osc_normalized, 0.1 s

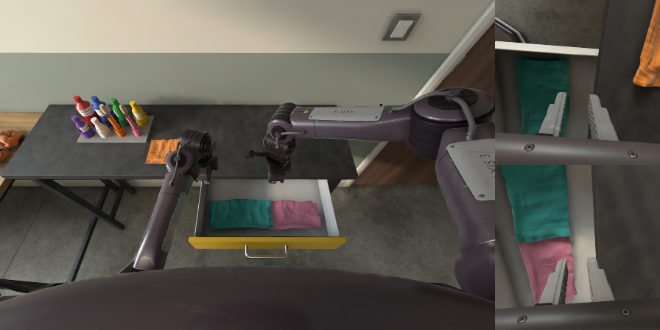R 498 -88 901, 5 0 -100, 100 -1 5, 23. L 499 138 902, 5 0 -100, 100 -1 5, 26. Base. Head 0 57. Camera 127 0 1568, 54 0 -84, 0 -100 0

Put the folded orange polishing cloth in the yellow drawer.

[0.003, 0.001, 0.004, 0.000, 0.000, 0.000, 0.56, 0.005, 0.000, 0.003, 0.000, -0.005, 0.000, 0.53, 0.000, 0.000, 0.000, 0.000, 0.000]
